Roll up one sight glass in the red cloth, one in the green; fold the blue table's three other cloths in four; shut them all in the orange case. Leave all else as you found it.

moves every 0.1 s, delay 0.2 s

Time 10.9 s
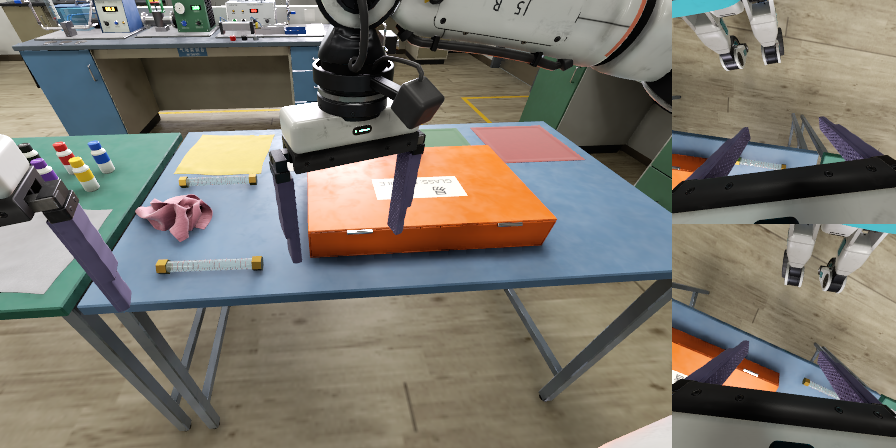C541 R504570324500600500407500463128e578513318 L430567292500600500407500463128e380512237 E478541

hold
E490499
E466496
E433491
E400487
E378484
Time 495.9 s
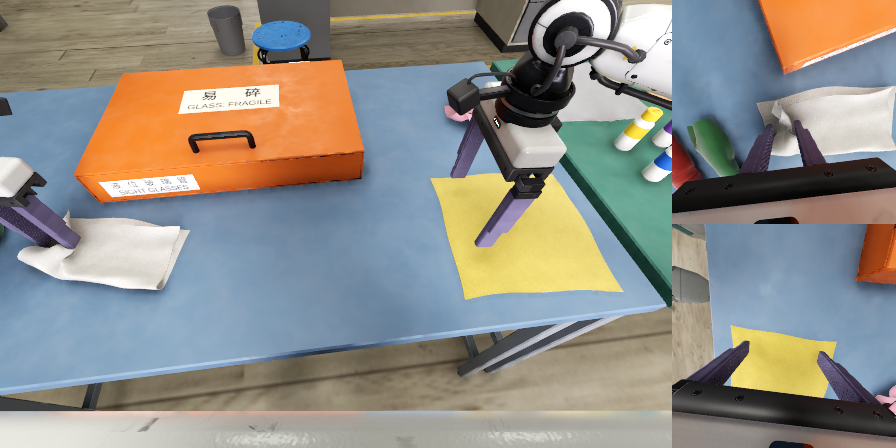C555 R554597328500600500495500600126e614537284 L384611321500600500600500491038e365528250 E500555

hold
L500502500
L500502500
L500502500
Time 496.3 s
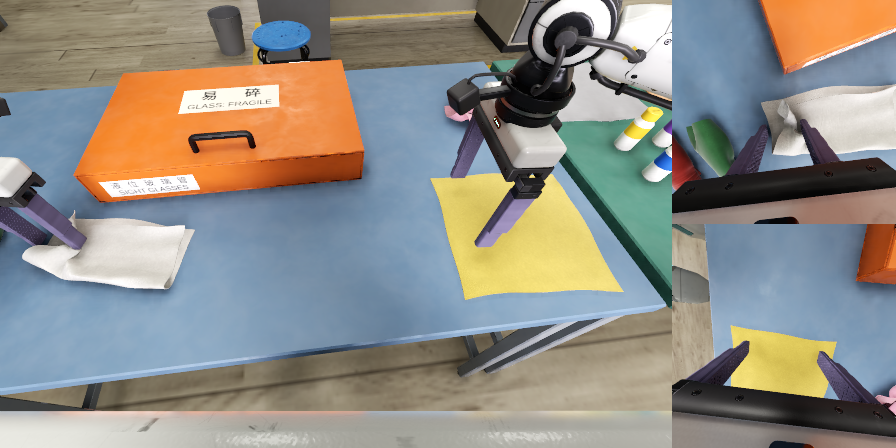C555 R554597328500600500495500600126e614537284 L384612321500600500600500491060e365528250 E500555

L500502500
L500502500
hold
hold
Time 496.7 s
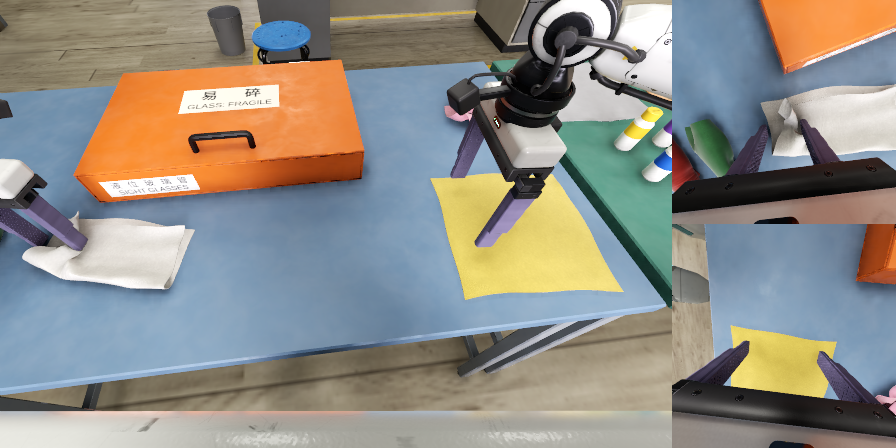C555 R554597328500600500495500600126e614537284 L384612321500600500600500491060e365528250 E500555

hold
L500501500
L500503500
L500505500
L500506500
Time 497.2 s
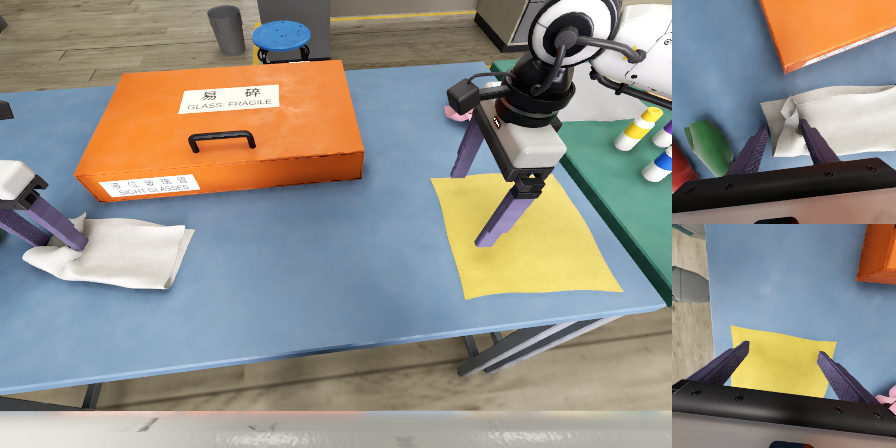C555 R554597328500600500495500600126e614537284 L384613321500600500600500491060e365528250 E500555

hold
hold
L499505500500500501493
hold
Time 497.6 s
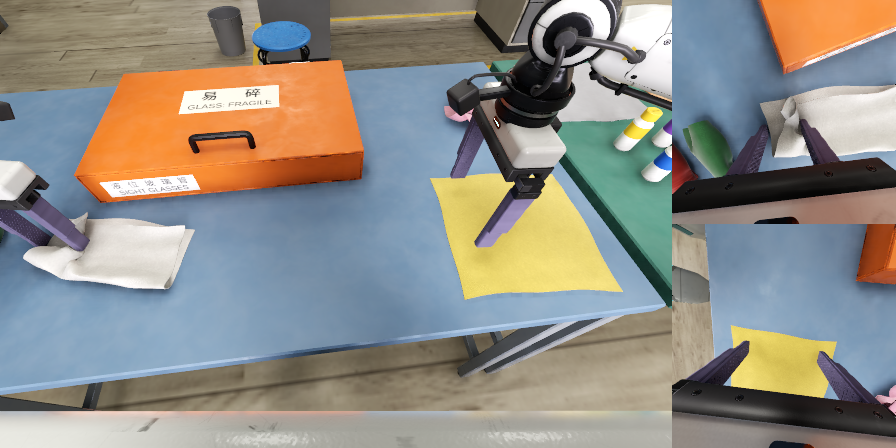C555 R554597328500600500495500600126e614537284 L384613321501600500600499491060e365528250 E500555

hold
L499504499
L498504499500499501490
L498505499500499501490
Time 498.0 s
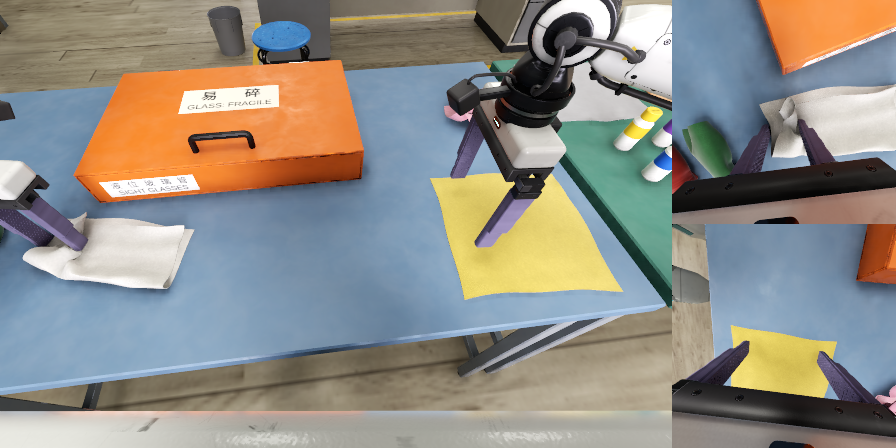C555 R554597328500600500495500600126e614537284 L384613321501600500600499491053e365528251 E500555

L498505499500500501503
hold
L498505499500500501495
hold
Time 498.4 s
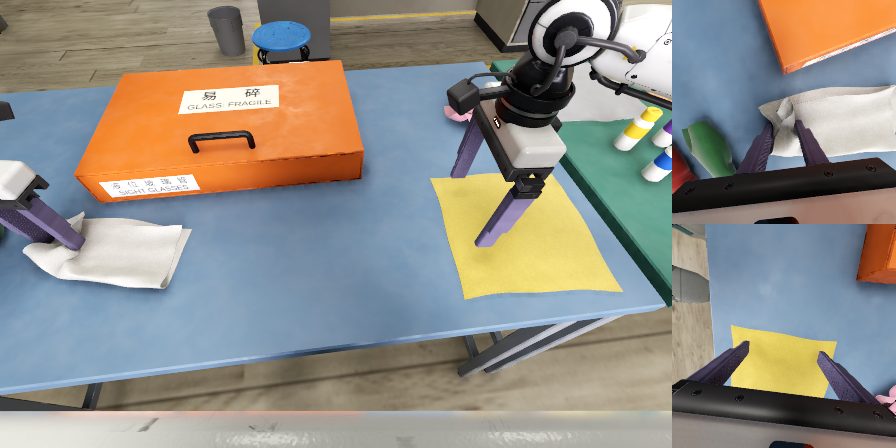C555 R554597328500600500495500600126e614537284 L384613321501600500600499491044e365528250 E500555

hold
hold
L498506499
hold
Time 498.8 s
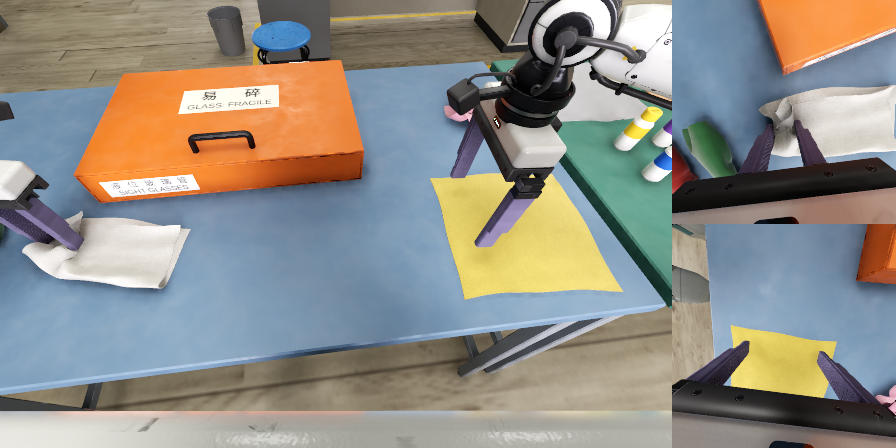C555 R554597328500600500495500600126e614537284 L384613321501600501600499491039e365528250 E500555

L498506499499500501491
hold
L498505498500499501503
hold
L498506499500500501495
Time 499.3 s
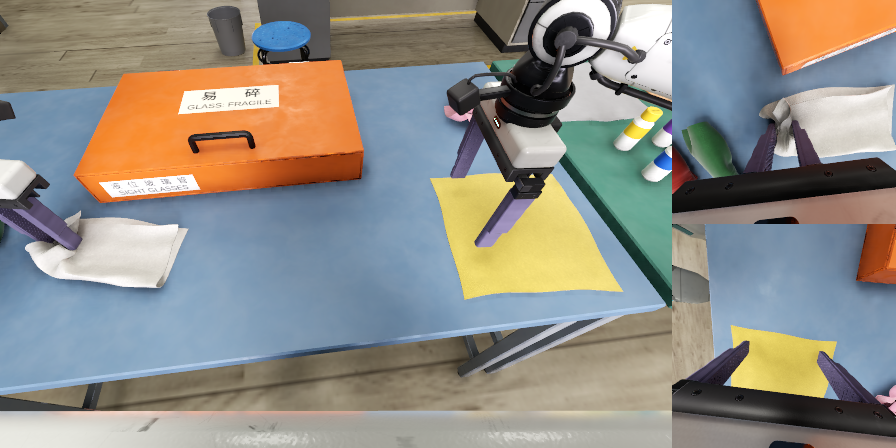C555 R553597328500600500495500600126e614537284 L384613321502600500600498491030e365528250 E500555

hold
hold
hold
hold
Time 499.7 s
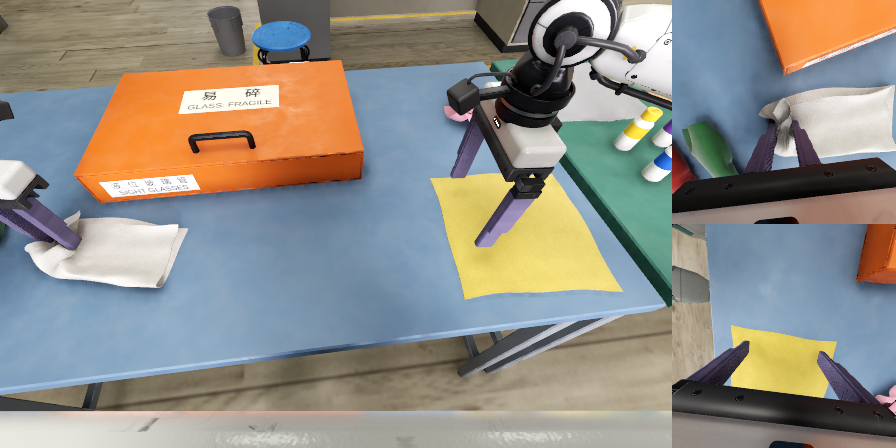C555 R554597328500600500495500600126e614537284 L384613322502600501600498491026e365528250 E500555

L498505498
L498505498499500501490
L498505499499500501490
L498505499500500501504
hold
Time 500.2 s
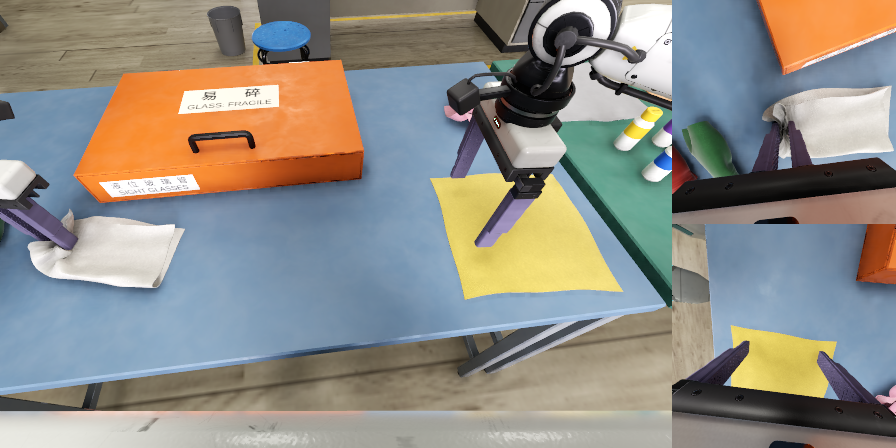C555 R554597328500600500495500600126e614537284 L384613321501600500600499491016e365528251 E500555

L498506499500500501496
hold
hold
hold
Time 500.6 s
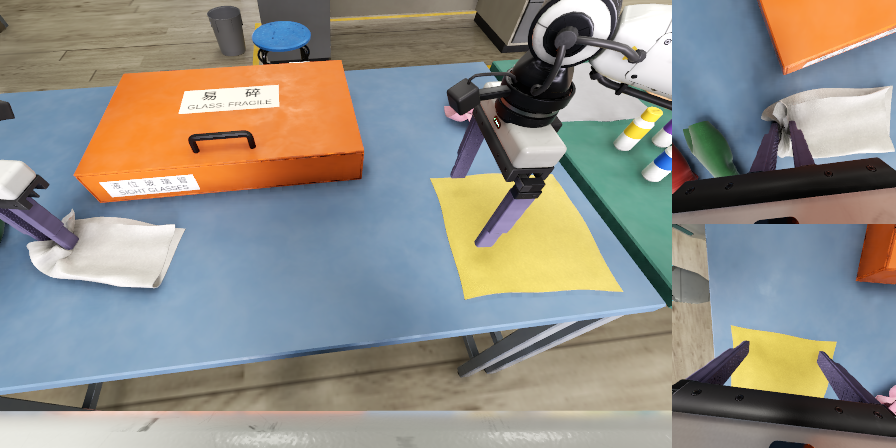C555 R554597328500600500495500600126e614537284 L384613322501600501600499491020e365528251 E500555

hold
hold
L498506498500500501493
L498506498500500501493
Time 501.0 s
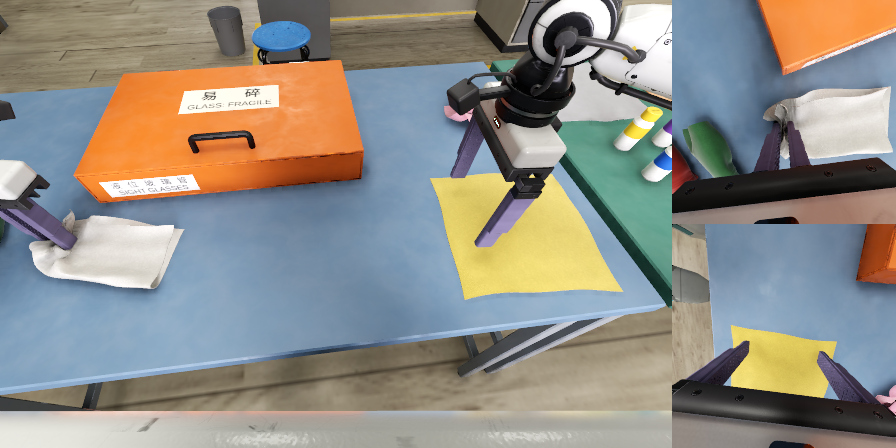C555 R553597328500600500495500600126e614537284 L384613322501600501600499491013e365528251 E500555

hold
hold
hold
L498506498
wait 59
L499503499
L499505498
L499504498
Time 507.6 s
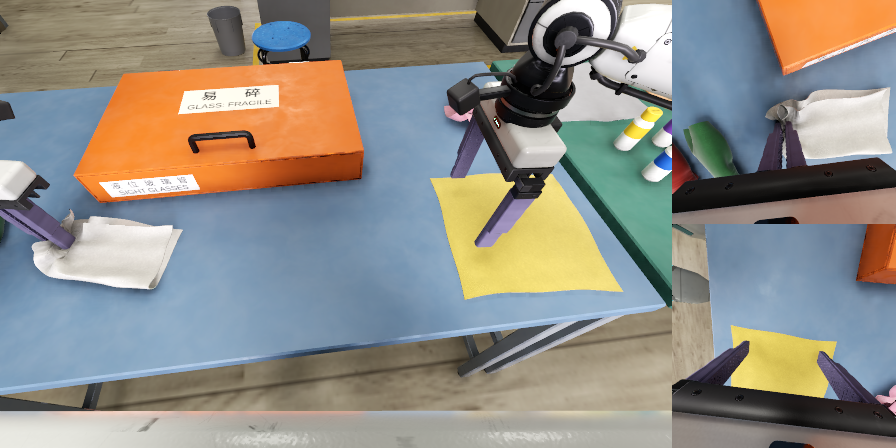C555 R553597328500600500495500600126e614537284 L384613322501600501600499491007e365528250 E500555

L499503498499499500500
L499501498
L499499498499500501500
L500497498499500501500
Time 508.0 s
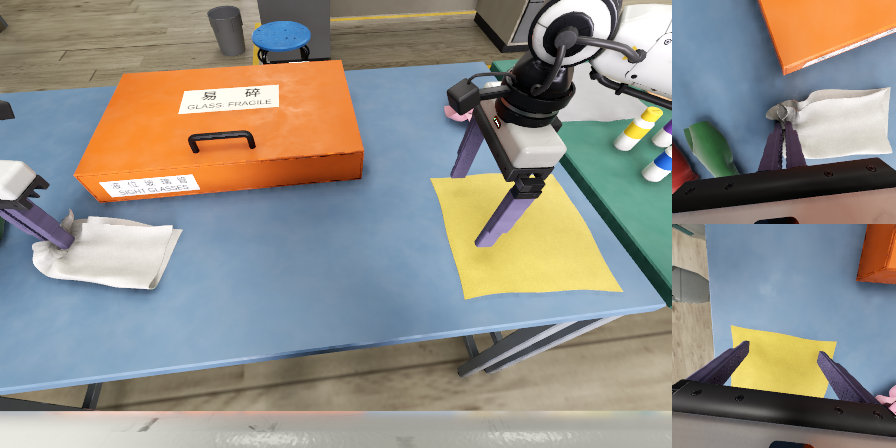C555 R554597328500600500495500600126e614537284 L384613321501600501600499491006e365528250 E500555

L501496499499500500490
L502494499
L503492500
L505491500
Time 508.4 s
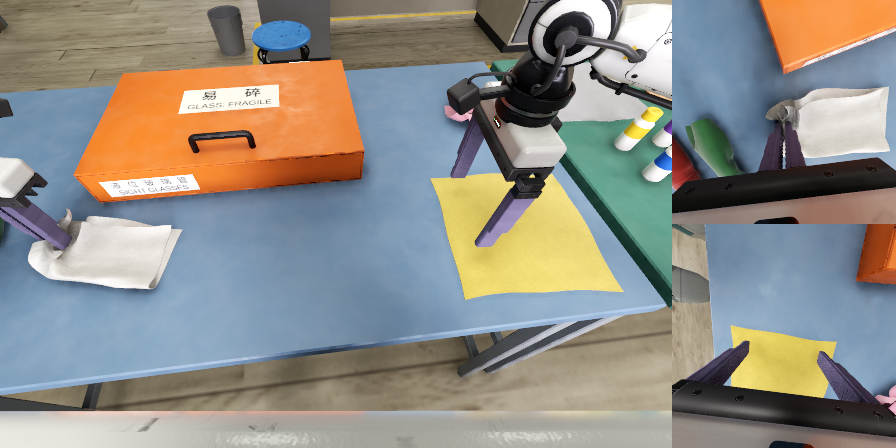C555 R554597328500600500495500600126e614537284 L384611321500600499600500492005e365528250 E500555

L506489499
L506488499
L506489499
L506490499
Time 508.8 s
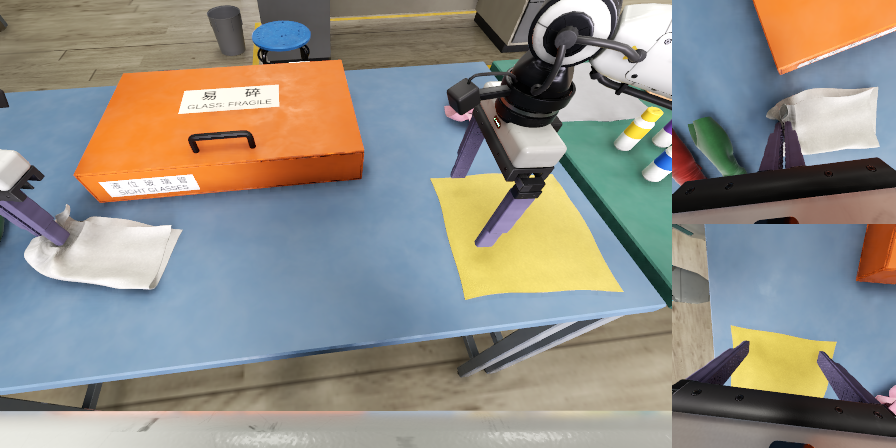C555 R554597328500600500495500600126e614537284 L386608320500600499600500492005e365527250 E500555

L505491499
L504494499
L503497500
hold
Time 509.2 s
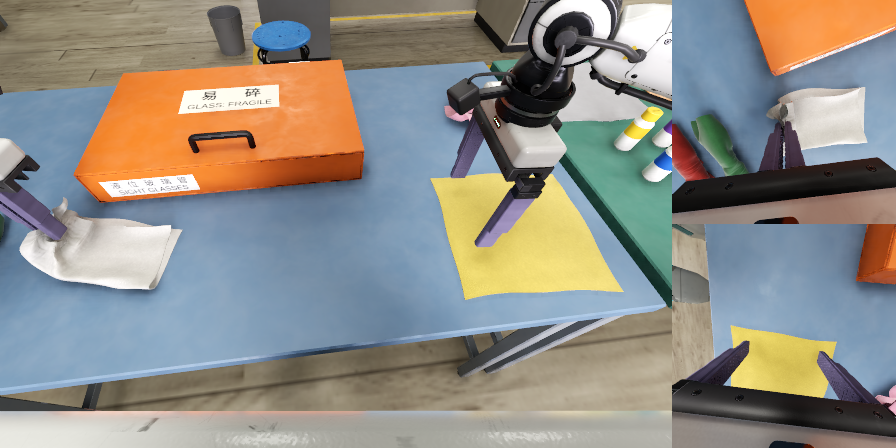C555 R554597328500600500495500600126e614537284 L388603320500600499600500492005e365527249 E500555

hold
hold
L501499500500500501500
L503498499
L506496499500500502500
